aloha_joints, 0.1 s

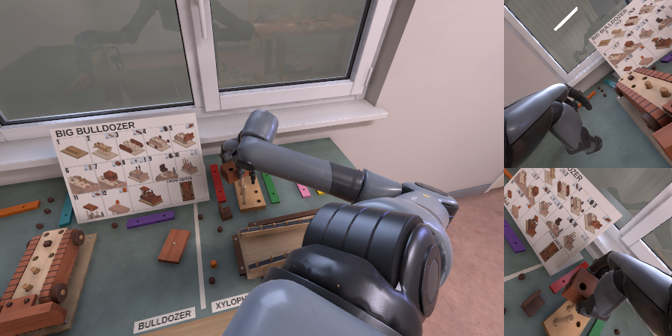R joints -31 57 21 129 39 -68 39, 425 -495 153, 1 -1 -100, 92 -39 1, 44, tips 17 18 123, 26 78 125, 6 78 124, -13 42 57. L joints 40 23 -17 73 57 -53 -28, 742 123 126, 24 -24 -94, -68 65 -34, 35, tips 17 -11 123, 27 -81 125, 6 -44 75, -13 -41 67. Torso joints 676. Base. Head -58 42. Camera 94 -71 637, 40 -63 -67, -85 -53 0
[0.693, 0.396, -0.292, 1.282, 0.997, -0.928, -0.488, 0.36, 0.017, -0.011, 0.123, 0.027, -0.081, 0.125, 0.006, -0.044, 0.075, -0.013, -0.041, 0.067, -0.532, 0.995, 0.374, 2.245, 0.685, -1.188, 0.682, 0.46, 0.017, 0.018, 0.123, 0.026, 0.078, 0.125, 0.006, 0.078, 0.124, -0.013, 0.042, 0.057, 0.676, 0.000, 0.000, 0.000, -1.011, 0.732]

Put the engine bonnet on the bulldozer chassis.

[0.693, 0.396, -0.291, 1.281, 0.998, -0.928, -0.490, 0.37, 0.017, -0.010, 0.123, 0.026, -0.080, 0.125, 0.006, -0.043, 0.075, -0.013, -0.041, 0.067, -0.455, 1.047, 0.258, 2.282, 0.675, -1.175, 0.707, 0.30, 0.020, 0.049, 0.114, 0.025, 0.061, 0.122, 0.006, 0.061, 0.119, -0.013, 0.042, 0.057, 0.676, 0.000, 0.000, 0.000, -1.011, 0.732]
